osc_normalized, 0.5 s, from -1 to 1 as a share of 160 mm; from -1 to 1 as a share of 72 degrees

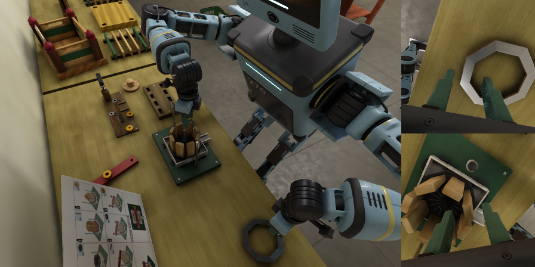R 414 -83 954, 0 0 -100, -78 -62 0, 40. L 370 367 876, 0 0 -100, 99 11 0, 40. Base. Camera 687 383 1566, -36 -50 -79, -83 55 3

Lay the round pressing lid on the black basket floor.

[0.243, -0.617, 0.007, -0.001, -0.002, -0.030, -0.08, 0.000, 0.000, 0.000, 0.000, 0.000, 0.000, 0.28, 0.000, 0.000, 0.000]
